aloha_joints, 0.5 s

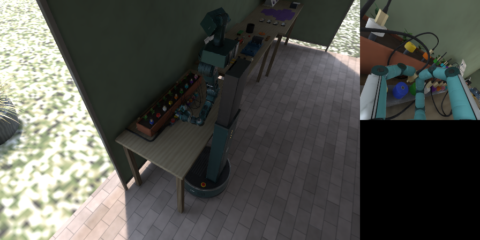R joints -90 -33 92 -89 -80 -157, 313 -15 914, 85 -53 0, -52 -83 17, 8, tips 0 -19 138, 6 3 134, -9 5 135. Torso joints 762. Base. Camera -397 1081 2154, 37 -57 -73, -85 -53 -1
[-1.562, -0.576, 1.598, -1.550, -1.396, -2.737, 0.05, 0.000, -0.019, 0.138, 0.006, 0.003, 0.134, -0.009, 0.005, 0.135, 0.762, 0.000, 0.000, 0.000]

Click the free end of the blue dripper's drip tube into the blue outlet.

[-1.529, -0.577, 1.593, -1.562, -1.364, -2.735, 0.07, 0.000, 0.008, 0.117, -0.015, -0.009, 0.111, 0.013, -0.008, 0.111, 0.762, 0.000, 0.000, 0.000]
